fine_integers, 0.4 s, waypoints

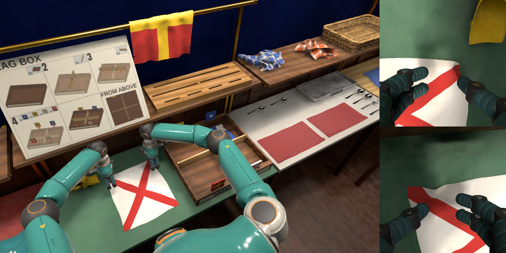R 604 -104 840, 5 1 -100, -100 1 -5, 34, tips 0 -26 146, 12 25 147, -12 25 147. L 605 102 840, 6 0 -100, 100 -1 6, 36, tips 0 27 146, 12 -26 147, -12 -26 147. Base. Camera -80 83 1795, 61 -35 -71, -48 -88 2
60372,-10378,83996,-21813,22032,-397,3382,0,-2634,14571,1152,2463,14675,-1151,2453,14689,60505,10155,83969,22053,21792,657,3635,0,2728,14558,1151,-2632,14700,-1152,-2601,14663,0,0,0

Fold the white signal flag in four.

60139,-10356,84019,-21800,22027,-411,3641,0,-2754,14589,1152,2607,14694,-1151,2592,14710,60344,10150,84026,22003,21767,566,3618,0,2714,14558,1152,-2680,14679,-1152,-2664,14681,15,1,0
